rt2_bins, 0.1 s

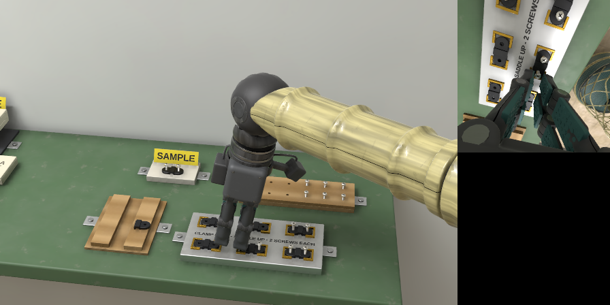R 770 -22 847, -5 16 -99, -96 -28 0, 12. Camera -6 -358 1533, 77 34 -54, 41 -91 0

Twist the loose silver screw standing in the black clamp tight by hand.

0 126 126 128 128 128 166 227
